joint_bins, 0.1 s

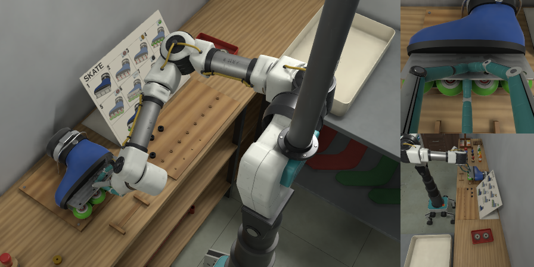R joints 83 1 -112 104 -146 88 55, 505 120 102, 71 -1 -71, -36 -86 -35, 2, tips 0 -3 198, 5 3 199, -12 7 198. Torso joints 445. Base. Camera -178 689 1487, 30 -52 -80, -84 -55 4

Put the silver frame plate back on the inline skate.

128 128 128 128 128 129 128 2 128 128 128 128 128 128 128 128 128 128 128 128 128
